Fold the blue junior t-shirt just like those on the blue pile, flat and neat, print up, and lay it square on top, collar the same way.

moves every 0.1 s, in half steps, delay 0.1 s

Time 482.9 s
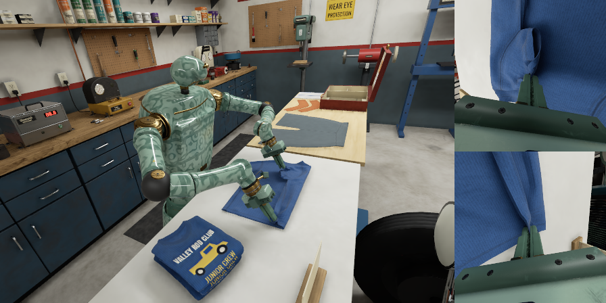C527 R531655410549583474573444460003e438595394 L557654496541588478422547542003e545602581

R496500501503500505504 L494498501503500505504
R495500503506500511500 L495498503506500509500
R493498506510500518497 L493500504507500515505
R493496506511500522512 L491500504510500520514
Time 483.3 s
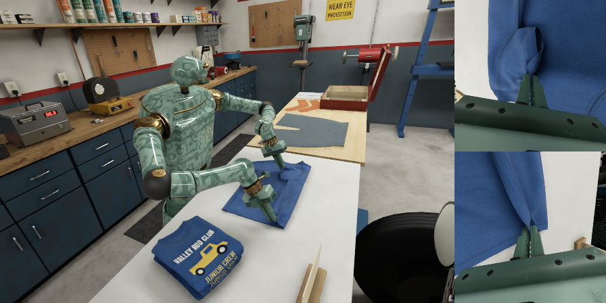C527 R530655410543587477576451458004e439594394 L557653496537591481420541543005e545601580

R493498506511500524500 L491498504510500520500
R491500504513500524520 L491498504510500518508
R489500506513500524500 L489500504510500520500
R489500506513500524529 L489500506510500520509
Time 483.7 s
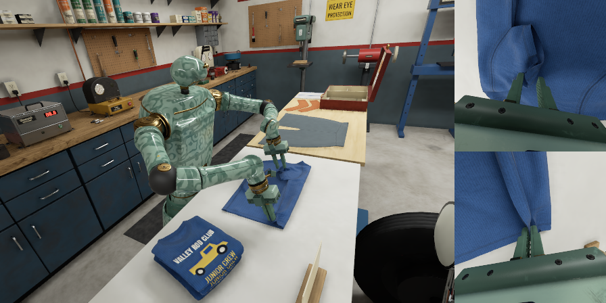C527 R529655411527595485583469454004e444591395 L555653496522597488415525546026e546598578

R489500506513500526500 L489502506510500520500
R487500507513500526508 L487502507512500520508
R489500508513498522500 L487500507510500518500
R489502506510498516503 L491500504507500515503
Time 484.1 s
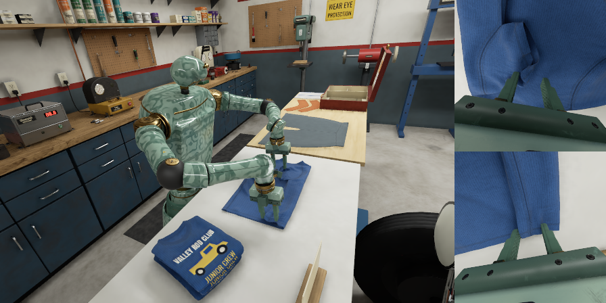C527 R527654412508600495587490452041e449588398 L553653498507600496412508547043e547596574

R491500504507500513500 L493502504506500509500
R495500503 L493500504503500505500
hold
R496500501500500502500 L498500502
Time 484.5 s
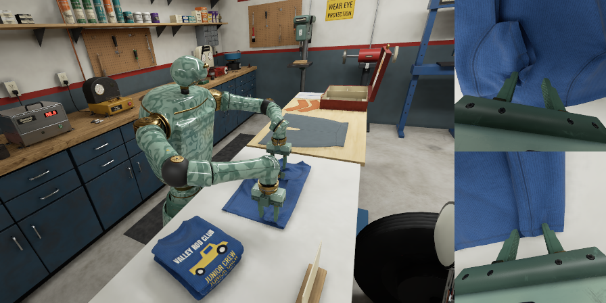C527 R526655413501600500588499453044e453587400 L552654498500600500412500547046e547595573

hold
R496502503
R496502503
hold
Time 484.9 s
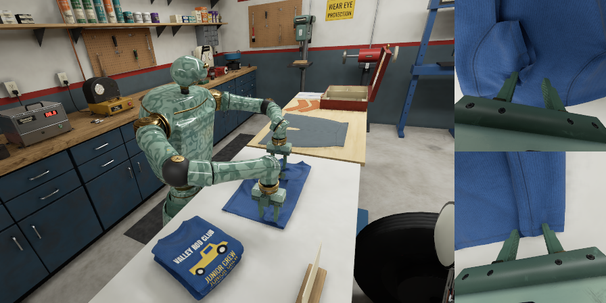C527 R526655413500600500588500453044e453587400 L552654498500600500412500547046e547595573

L496502501
R496496501 L492504502502500502500
R496490501 L488506502503500504500
R496486503 L484506503503500505500
R496484503 L482508504503500505500
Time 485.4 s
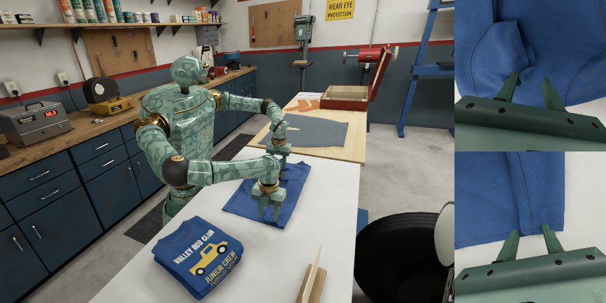C527 R526654413500600500588500453044e453586400 L551654498499600501412499547046e547595572

R495484503 L483506506501500504500
R493482504 L483502506500500502500
R491480504 L483500508
R489480506 L483500508
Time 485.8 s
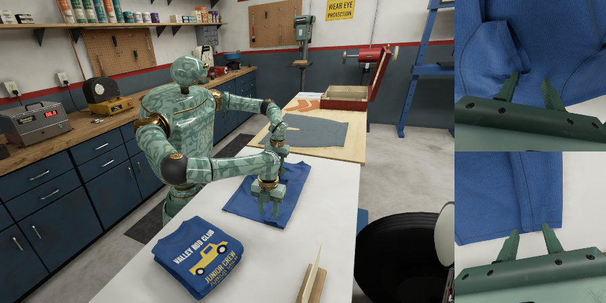C527 R526650413500600500588500453044e453584399 L548655499496600502412495547046e547596572

R488482509 L483500506
R486484509 L481498506
R482488512 L481492508
R478490513500500500497 L481486508
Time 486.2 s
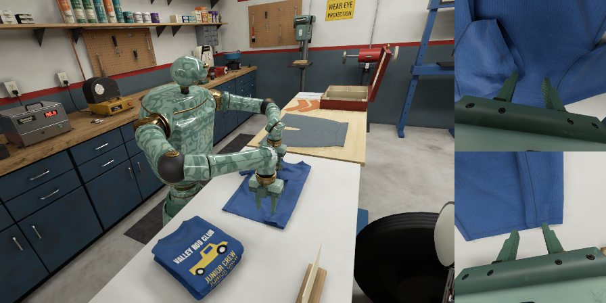C527 R524646414500600500588500453044e451582398 L545655500496600502412495547046e547595573

R471492516 L479478508
R465492519500500500497 L477472509500500500497
R464494522 L475474509500500500497
R462496524 L471480510
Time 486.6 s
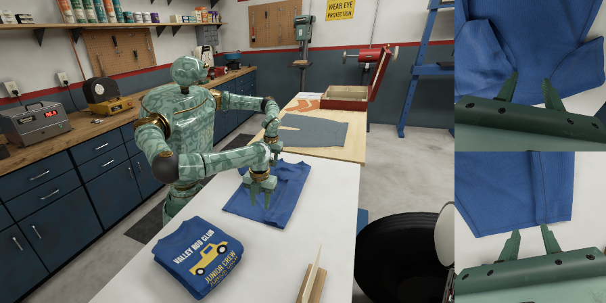C527 R518643417500600500588500453040e447581396 L541650502496600502412495547043e548592575

R458500525 L464486514500500498500
R454502526 L457490517
R451504529 L447494521500500498500
R447504529500500500497 L442496524500500498500
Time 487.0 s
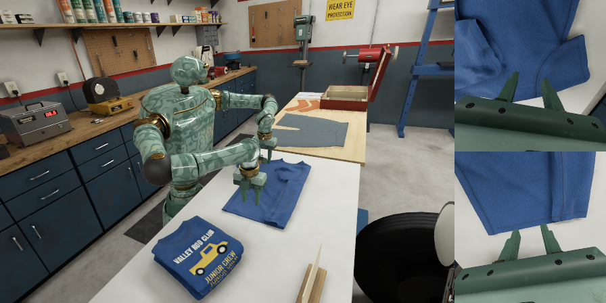C527 R510643423501600500588500453040e441581394 L534647504497600502412497547043e548589576

R447506529 L440496525499500496500
R449506531 L440496525
R456508525 L447498521500500498500
R462508522 L453502520
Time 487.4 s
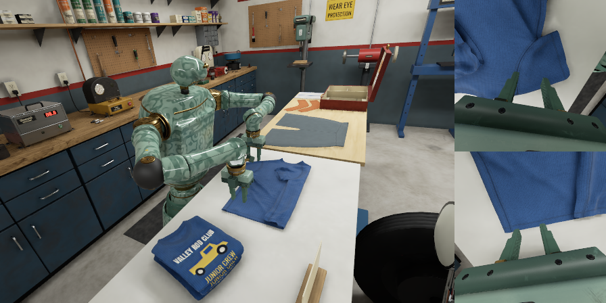C527 R499644429501600500588499453037e435582391 L521646510500600501412499547043e548587577

R469510519500500500500 L462506516500500500500
R473514516 L468512513
R474520513498500498500 L470518512
R476524513497500496500 L471522510
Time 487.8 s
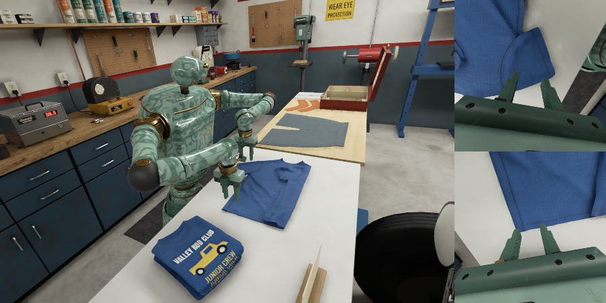C527 R492646433501600500588499452037e432584390 L513647513500600500412500547043e548587576

R478524513 L475526509
R482522512500500498500 L479524508
R488516509 L483520508
R491512504500500498500 L489512504
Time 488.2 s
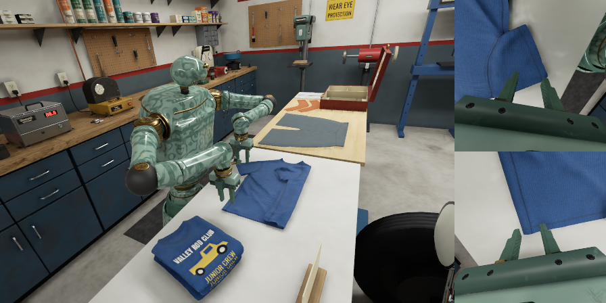C527 R488651435503600498588496453037e430586390 L508652515500600500412500547043e548591575

L494506501
hold
R498500502
hold
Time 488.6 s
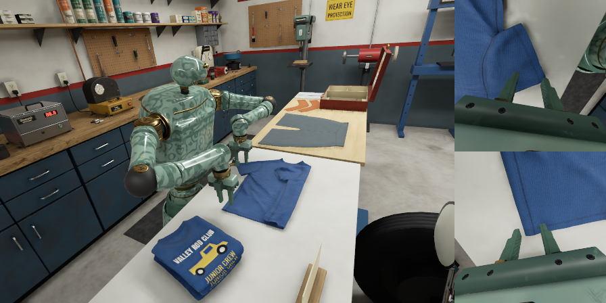C527 R487652436504600498588496453037e429587390 L507653515500600500412500547043e548593575

R498502502 L496502501
R498508500 L496508501
R496516499 L494514499
R496520499 L494520499
R496522499 L496520499
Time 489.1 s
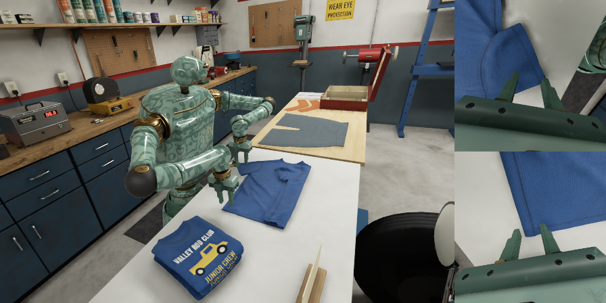C527 R487654435504600498588496453037e429588390 L507655515500600500412500547043e547594574

R496520501 L496518501
R498514500 L496514501
R498510500 L496510501
R498508500
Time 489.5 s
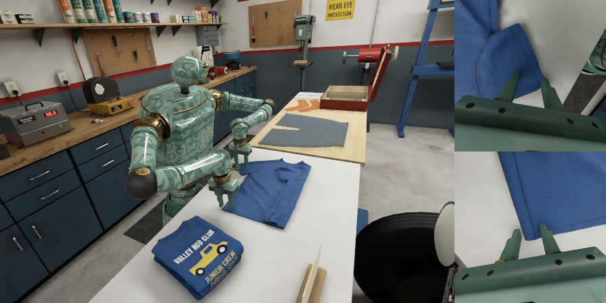C527 R487658435504600498588496453037e429590390 L506658515500600500412500547043e547597574

L496506501
hold
hold
R498504502500500500497 L498504500500500500497
R500504500 L500504500
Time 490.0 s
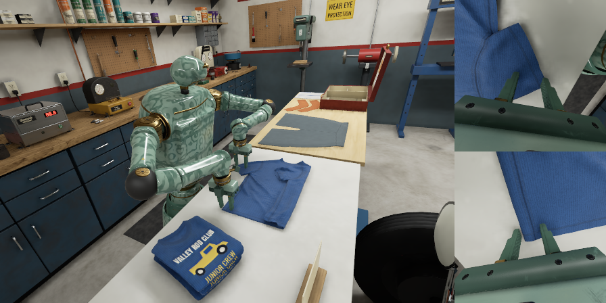C527 R487658435504600498588496453037e429590390 L506659515500600500412500547043e547597574

R500504500500500500497 L502504498500500498496
R502504500 L502504498500500498496
R502504500500500500497 L502504498500500500496
L502504500500500500496
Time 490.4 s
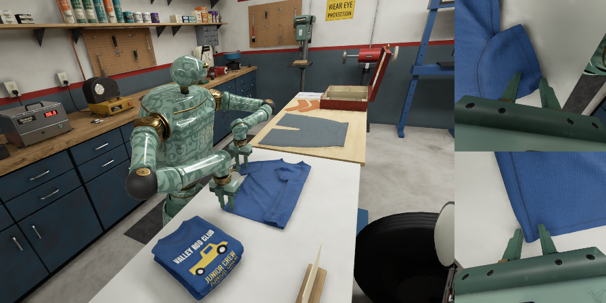C527 R488658435504600498588495453028e429590390 L507659515500600500412500547034e547597574

R500504500500500500497 L502504500500500500496
R502504500 L502504498500500500496
R502504500500500502497 L502504498500500498496
L502504500500500498496
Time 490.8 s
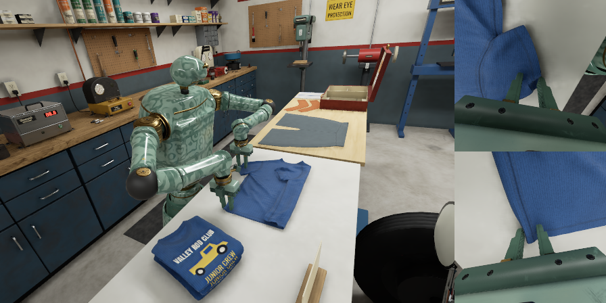C527 R488658434505600498588495453022e429590390 L508659514500600500412500547026e547597575

R500504498500500500497 L502504500500500500496
R502504498 L502504498500500500496
R502504500500502500497 L502504498500500500496
R502504500 L502504498500500500496
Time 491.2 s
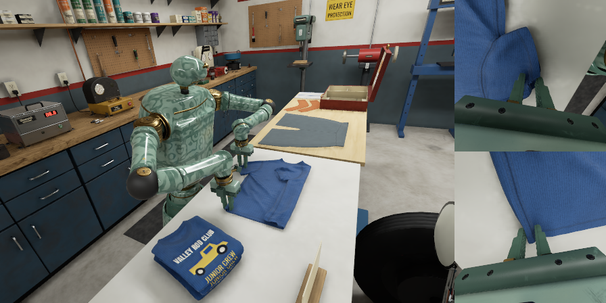C527 R489658434504600498588495453015e430590391 L509659514500600500412500548018e547597575

R500504500500500500497 L502504500500500500496
R500504500 L502504500500500500496
R500506500500500500497 L502504500500500500496
R502506500 L502504500500500498497
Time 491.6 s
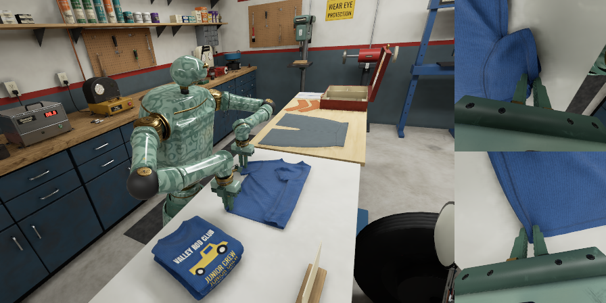C527 R490658434505600498588495452009e430590391 L510659513500600500412500548010e547597575

R502506500500500502497 L502504498500500498497
R502506498 L502504498
R502506498 L502504498500498500497
L502504500
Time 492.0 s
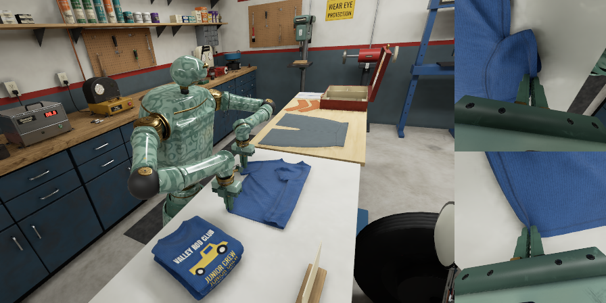C527 R490658433504600498588496452004e431590391 L510659513501600500412501548003e547597575

R500504500500500498497 L502502500500500500500
hold
R500502500500500500500 L498500500
R500500500500500500506 L498498500500500500506
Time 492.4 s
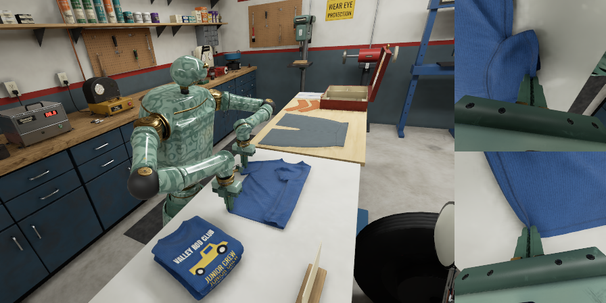C527 R491658433504600498588495452003e430590391 L511659513500600500412500547003e547596575

hold
hold
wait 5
R496500501 L498500500
R496500499500500502500 L498496500
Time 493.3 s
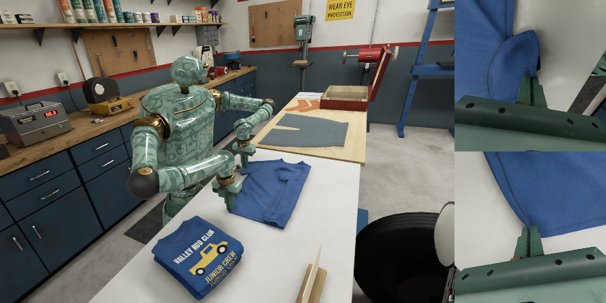C527 R491658433504600498588495452004e430590391 L511658513500600500412500547003e547596575

R498498498 L500494500
R500496498500500502500 L502492498500500502500
R499496496500500502500 L504490497
R499496496503500504500 L505486495503500504500
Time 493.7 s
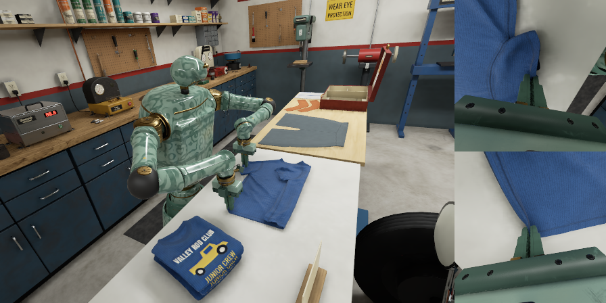C527 R491657432503600498588497452004e430589391 L512656512499600500412499547003e547595575

R499494496503500504500 L509482494503500504500
R501492496503500505500 L512476491503500504500
R503492495503500505500 L518470490503500505500e502492500
R505492495503500505500 L524464487503500505500
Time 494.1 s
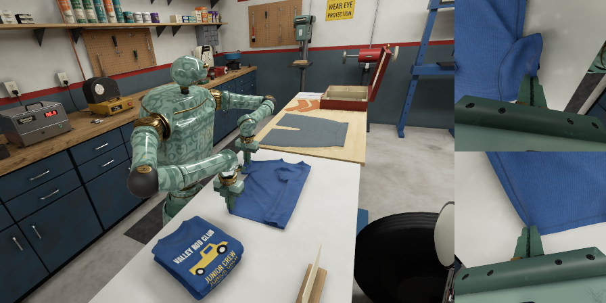C527 R491655431500600501588501452004e431588391 L515652510496600502412496547003e548591575

R509490494504500507500 L531456483503500505500
R511486494504500507500 L538448478503500505500
R513486493504500507500 L544444475504500507500
R513488493504500507500 L548444474504500507500
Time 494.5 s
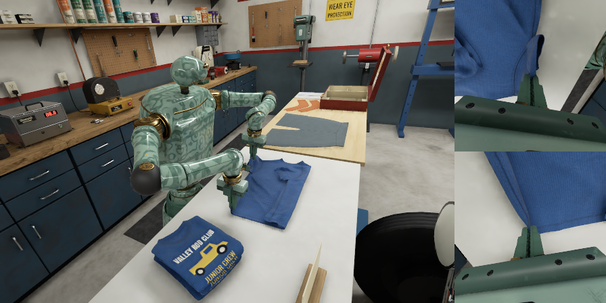C527 R494653429494600504588507452004e433587391 L523641506491600505412490547003e549585574

R513488493504500509500 L550448473504500507500
R512490491504500509500 L552458473504500507500
R513494493504500509500 L552470473504500507500
R509498494506500509500 L548488474504500507500
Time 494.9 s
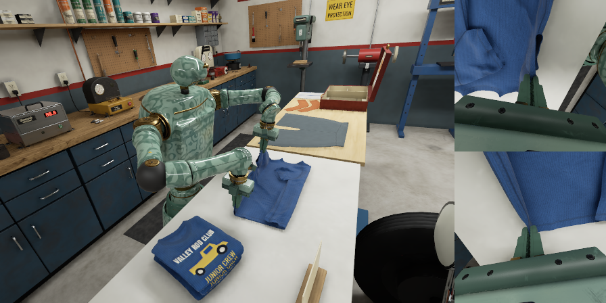C527 R497650427487599507587514453004e437585392 L534631500485599508413483547003e549577570

R509500496506500509500 L546502474504500509500
R507504496506500509500 L544516477504500509500
R507506496504500511500 L544524477506500507500
R505508497504500511500 L538528478506500507500
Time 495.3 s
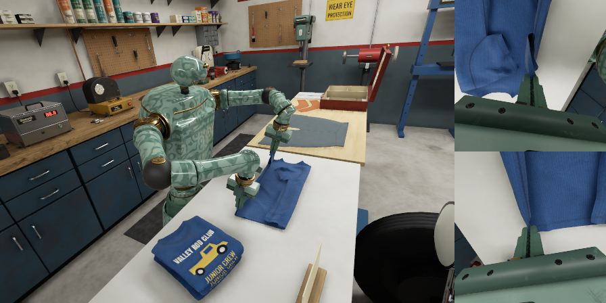C527 R500650426480597511585523453004e441584394 L545632494477597512415474546003e548577563

R505506497506500509500 L535530481504500507500
R504506499506500509500 L530532486504500507500
R502508500504500509500 L526532488503500505500
R500508500504500507500 L520532490503500505500
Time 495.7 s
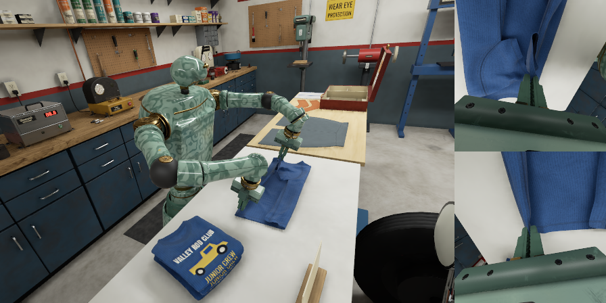C527 R502652425472595515583531454004e446585396 L553638490471594516417467545003e547581554

R500506500504500507500 L516530490503500505500
R500504500504500507500 L513528493503500505500
R498504502504500507500 L509528496503500504500
R498506502503500505500 L508526498503500504500
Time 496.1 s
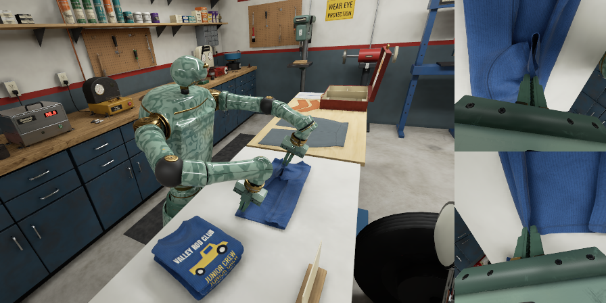C527 R502653424467593518581537455004e449585397 L558644487466592518419462544003e544586546

R498506500503500504500 L506522499503500504500
R496504501503500504500 L502518500
R496502501501500504500 L498514502500500502500
R496502503 L497510505
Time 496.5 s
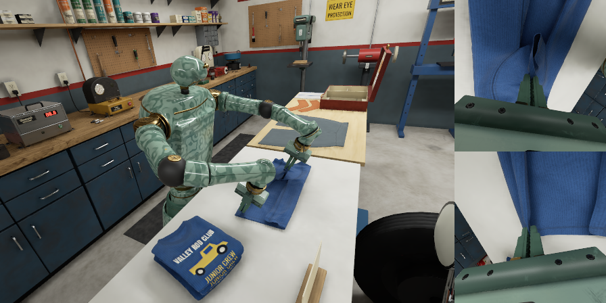C527 R502654424464591520580541456004e451586398 L560649486464591520420459543003e542589541

L495506505
hold
hold
R496500503502500502500
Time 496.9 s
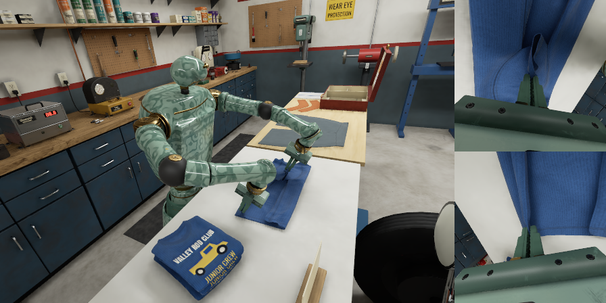C527 R502654424463591520580542456004e451586399 L560650486463591520420458543003e541590539

hold
R496502503500500500500 L493498506500500500500
hold
hold
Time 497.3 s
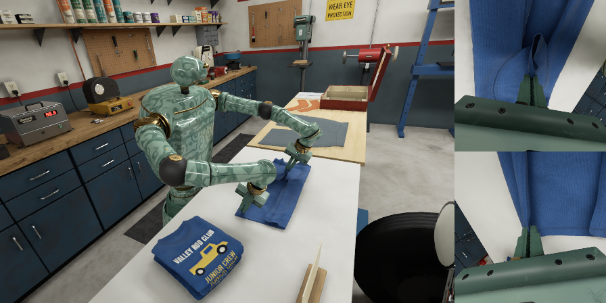C527 R502654425463591520580542457004e451586399 L560650486463591520420458543003e541590539

R498502500 L493502506
R500502500 L495504505
R504504499 L497506505
R505504497 L497508505
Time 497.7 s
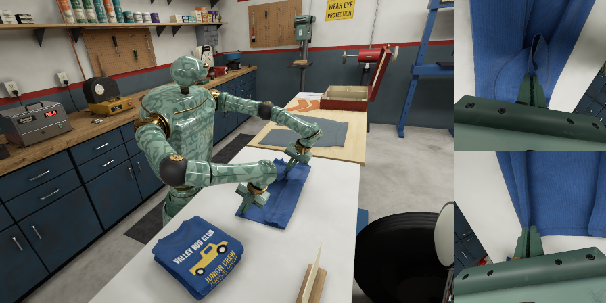C527 R503654424463591520580542457004e452586399 L560651486463591520420458543003e540590539

R504504497 L495508505
R502502500500500498510 L495506505500500498510
R502504500494500489500 L498504502494500489500
R504504497488500480513 L502502500490500480511
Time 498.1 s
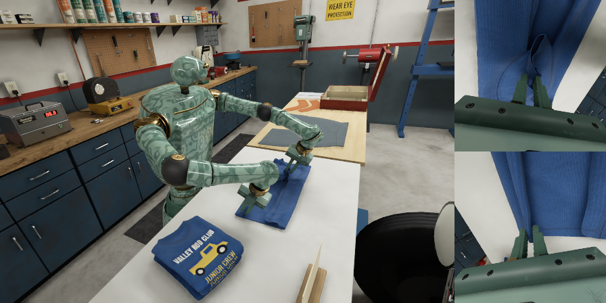C527 R505655423464591520580541456014e453586400 L561652485464591520420459543013e539591537

R507502496487500474500 L506500501486500472500
R509502494486500472514 L508500498484500471514
R511502494487500474500 L511500494485500475500
R513500493487500476514 L512500491487500476514
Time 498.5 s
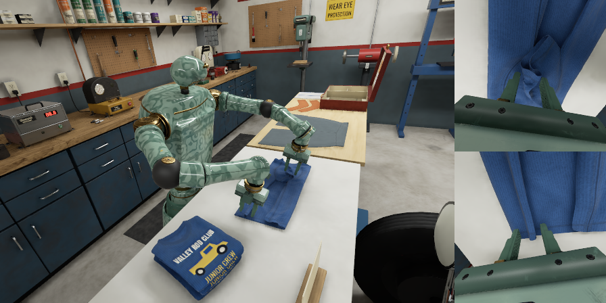C527 R507655422483598510586520453039e447586396 L564653484483598510414480547038e544590547

R513500493490500480500 L513500493487500478500
R515500493490500482512 L515500495490498482512
R515498493493500487500 L515500493493498487500
R514498491494500491506 L513500493494500491506
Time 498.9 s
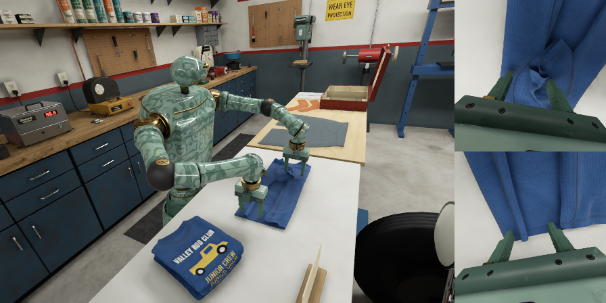C527 R511655420497600502588503452065e443586395 L568653482498600502412497547064e545590552

R513500493497500495500 L511500496
R509500496 L509500496
R504502497
hold
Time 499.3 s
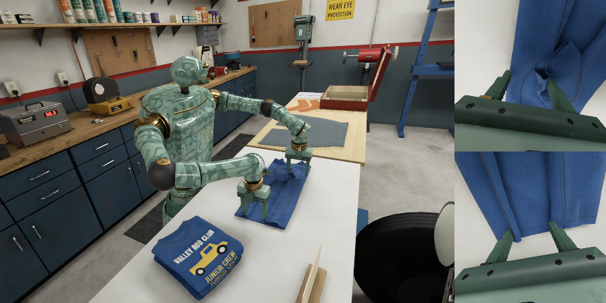C527 R514654418500600500588500452071e444586395 L571653480500600500412500547070e545591551

R496500503
hold
hold
R493506504500500500496 L500500500
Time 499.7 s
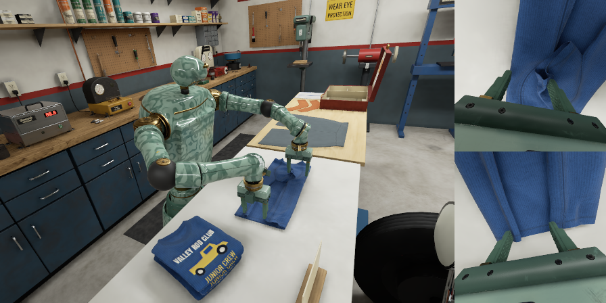C527 R514654418500600500588500452071e444586395 L571653480500600500412500547070e545591551

R487512507 L502500498
R485510507500500500496 L505500495
R487502507 L509502494
R487500507500500500496 L511502494
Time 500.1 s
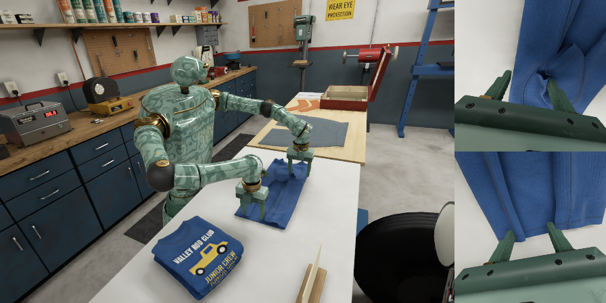C527 R512656419500600500588500452063e443587395 L572653479500600500412500547070e545591549

R486500509 L511502492
R486502509500500500496 L511500492
R485502507 L509500492
R485500507500500500496 L509500494
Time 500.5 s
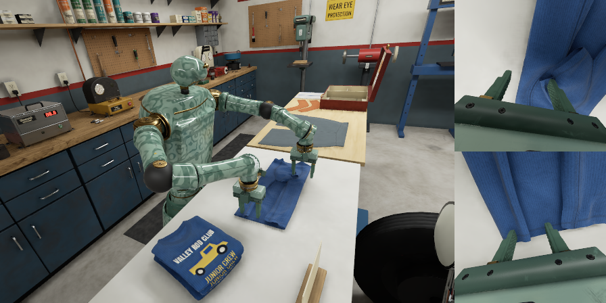C527 R510656421500600500588500452055e441587394 L576654477500600500412500547070e543591545

R485500507 L509500494
R487500507500500500496 L507500496
R487502507 L504498497
R491500506500500500496 L500492498
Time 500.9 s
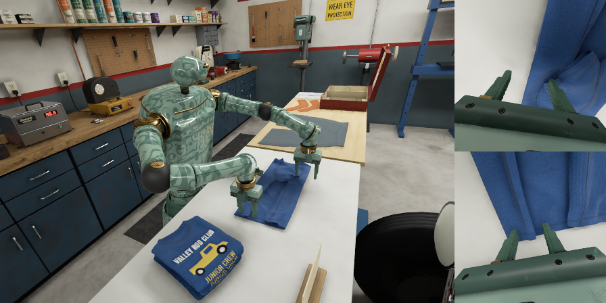C527 R507656422500600500588500452047e440587393 L579654474500600500412500547070e541591540

L498484498
R498496500500500500496 L496478499
R498496500 L492472500
R498496500501500504496 L488470502
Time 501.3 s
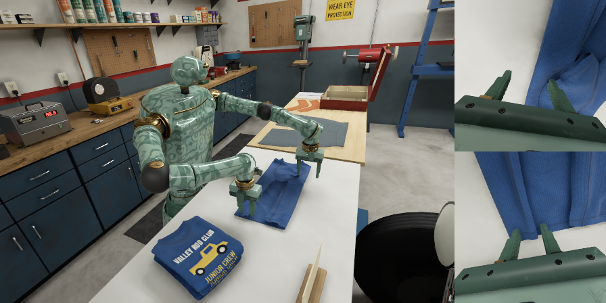C527 R507655422500600500588500452039e439587393 L580651473500600500412500547070e540590537

R500496500504500509500 L485468505
R504494499507500515496 L481468506
R508490498510500518500 L478466504
R509490496512500520496 L479468506
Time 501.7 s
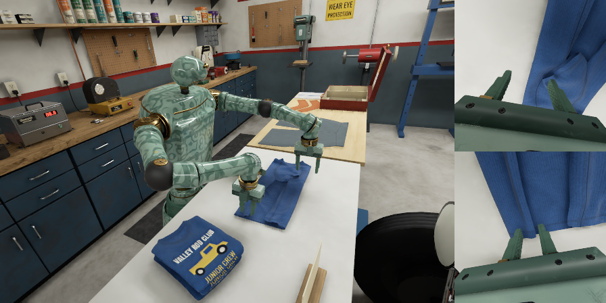C527 R508654422492600504588509453031e442586394 L578644472500600500412500547070e541587538

R507490496510500520500 L479472506
R506492499507500515496 L481480506
R502494500506500509500 L485486505
R498496500503500505496 L491492504
